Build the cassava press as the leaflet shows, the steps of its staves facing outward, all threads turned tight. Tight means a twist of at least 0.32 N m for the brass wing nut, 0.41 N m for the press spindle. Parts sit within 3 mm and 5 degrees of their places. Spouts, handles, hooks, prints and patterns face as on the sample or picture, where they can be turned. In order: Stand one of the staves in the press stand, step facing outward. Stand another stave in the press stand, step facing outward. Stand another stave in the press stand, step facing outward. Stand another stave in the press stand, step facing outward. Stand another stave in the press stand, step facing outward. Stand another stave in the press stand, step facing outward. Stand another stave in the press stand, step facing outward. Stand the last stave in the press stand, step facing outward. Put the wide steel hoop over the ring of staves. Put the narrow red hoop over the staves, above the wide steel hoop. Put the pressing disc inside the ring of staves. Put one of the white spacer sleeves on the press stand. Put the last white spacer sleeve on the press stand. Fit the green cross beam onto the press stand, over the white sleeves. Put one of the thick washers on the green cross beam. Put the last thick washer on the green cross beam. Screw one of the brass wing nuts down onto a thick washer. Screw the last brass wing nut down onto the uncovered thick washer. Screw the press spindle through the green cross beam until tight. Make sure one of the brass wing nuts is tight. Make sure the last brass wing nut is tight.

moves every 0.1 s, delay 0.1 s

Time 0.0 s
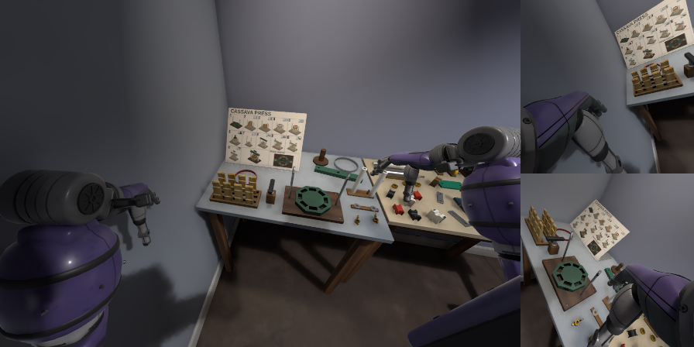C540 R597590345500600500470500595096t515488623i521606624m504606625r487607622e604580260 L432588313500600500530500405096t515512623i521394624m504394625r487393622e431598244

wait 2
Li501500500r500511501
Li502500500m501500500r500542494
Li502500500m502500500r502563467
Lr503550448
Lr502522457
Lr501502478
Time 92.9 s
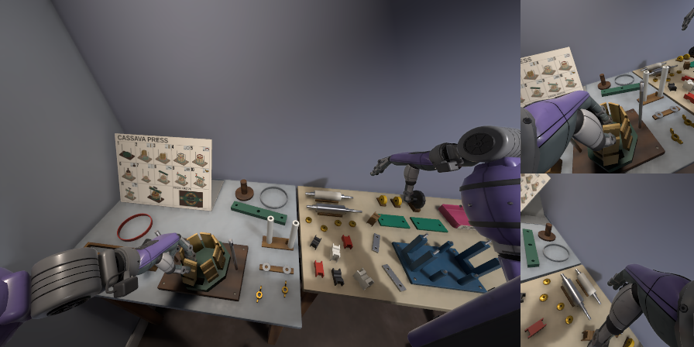C540 R597590345500600500470500595096t515488623i521606624m504606625r487607622e604580260 L453613296538592496488500401006t516464625i524444626m506443625r490460565e379546225

L498501501501500493500
L497502501501500491500
L498503500501500490500
L498502501501500491500
L498502500500500492500
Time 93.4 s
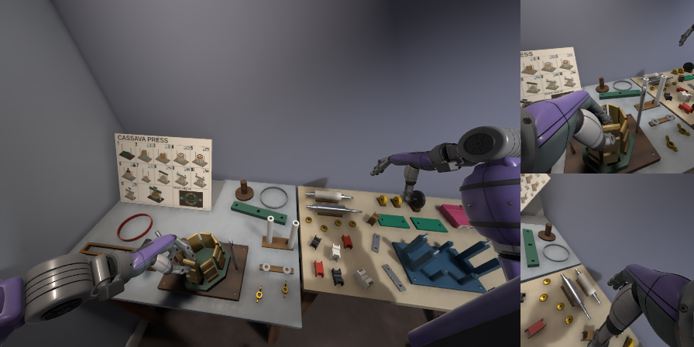C540 R597590345500600500470500595096t515488623i521606624m504606625r487607622e604580260 L453614297552585497489504401006t515464625i524444626m506442626r490460565e378546222

L498501500500500494500
L499501500
L500500500500499499500
Le500498502
L500500500500500500500
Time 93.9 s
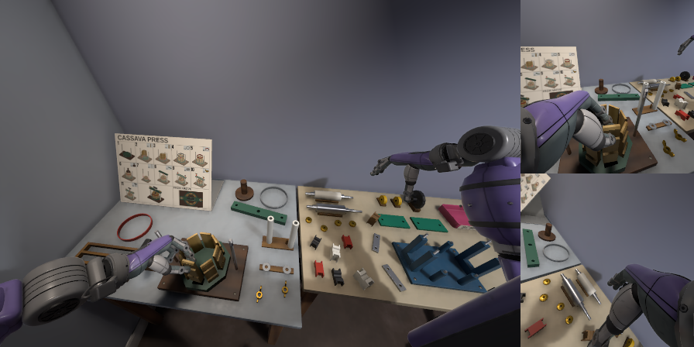C540 R597590345500600500470500595096t515488623i521606624m504606625r487607622e604580260 L453614296557582498490504401006t515464625i524444626m506442626r490460565e378545222

hold
hold
hold
L500500500499500500500
L501500500498500500500
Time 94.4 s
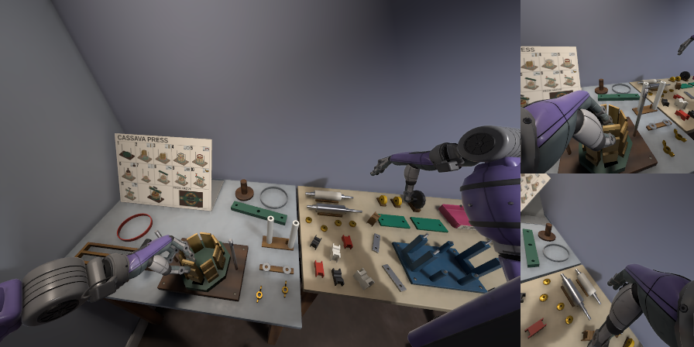C540 R597590345500600500470500595096t515488623i521606624m504606625r487607622e604579260 L453614297557582497489504401006t515464625i524444626m506442626r490460565e378544223

L501500501497500500500
L500500500497499500500
L500499500498499500500
L500499500499500500500
hold
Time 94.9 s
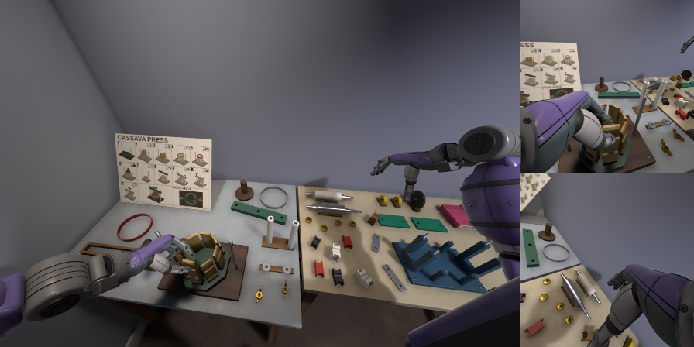C540 R597590345500600500470500595096t515488623i521606624m504606625r487607622e604579260 L453614297557582494490500400006t515464625i524444626m506442626r490460565e378543224

hold
hold
L500501500500499500500
L500502500499498500500
L500502500499498500500
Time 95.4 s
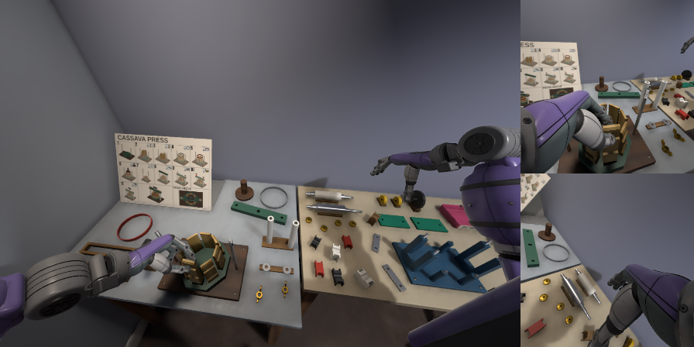C540 R597590345500600500470500595096t515488623i521606624m504606625r487607622e604579260 L453614297557582495491500400006t515464625i524444626m506442626r490460565e378543224

L501502500
L501505499
L500506500
L499506500
L500505500
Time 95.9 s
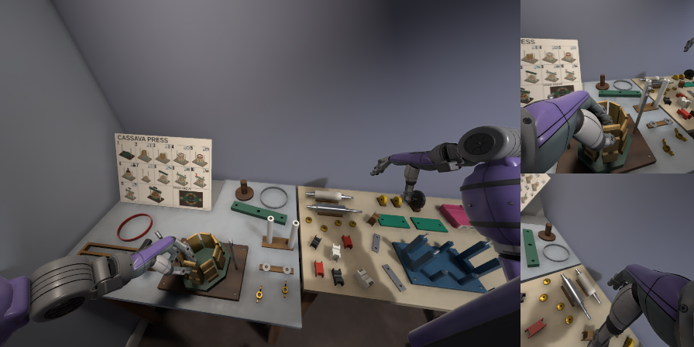C540 R597590345500600500470500595096t515488623i521606624m504606625r487607622e604579260 L453616297557582495492499400006t515464625i524444626m506442626r490460565e379545224

L500503500
hold
hold
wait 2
R494504503 L500503500
R486508506 L500506500
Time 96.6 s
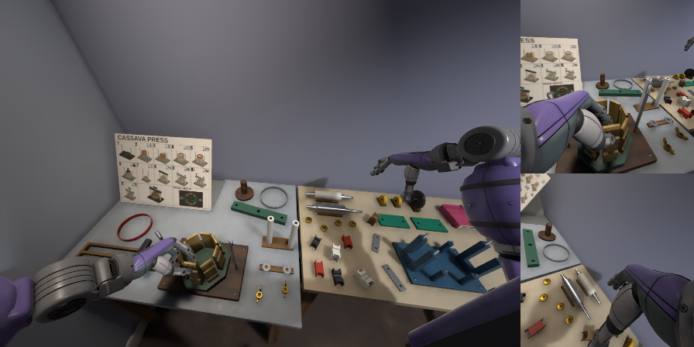C540 R597590345500600500470500595096t515488623i521606624m504606625r487607622e604579260 L453617297557582495492499400006t515464625i524444626m506442625r490460565e379546224

R474516512 L500507500
R463523518500499500500 L500506500t501498500
R454528522500498500500 L500504500t500499500i500501500
R448532524500498500500 L501503500t500501500i500499500m500499500
R445534526501498500500 Li500498500m500498500
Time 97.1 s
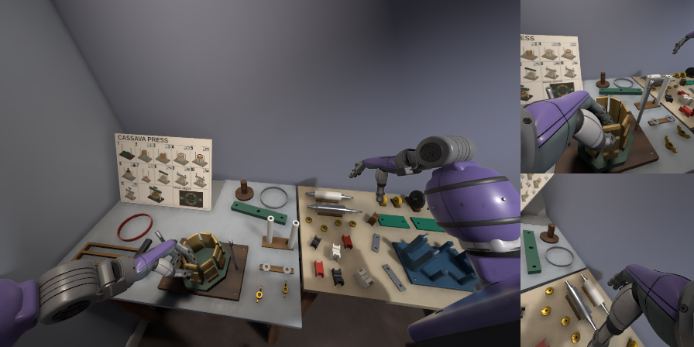C540 R579601354500600499469501595096t515488623i521606624m504606625r487607622e597584267 L453620297557582495493499400006t515464625i524444626m506442625r490460564e379547225

R445533526501497500500e467516521 Lt500502500i500497500m500497500
R445533526 L502495500t500503500i500497500m500497500
R445533526501498501500 L501487501t500505500i500494500m500495500
R445533526501497501500 L499476501500504503500i500496500m500497500r500500501
R446533525 L495467501501508507500r500500501
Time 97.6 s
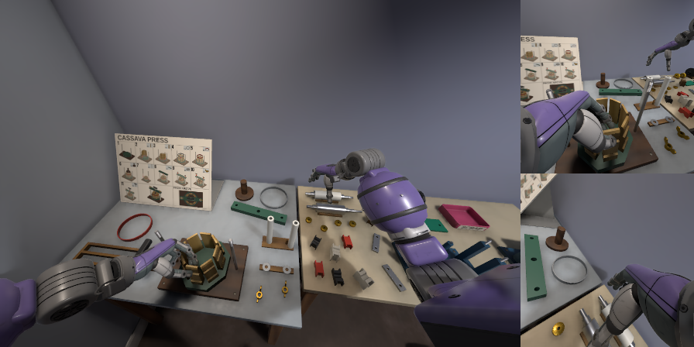C540 R552617366500600500465500594096t515488623i521606624m504606625r487607622e582590276 L453618297557582495493499400014t515468625i524440626m506438625r490460565e379546224

R445533525500498500500 L487466502503516514500r500500501
R446533525500498500500 L479471502505523520500
R450531524501498500500 L471476502508527523500
R456527520 L466482501510528523500t500499500
R470518514501499500500 L465489501511526521500
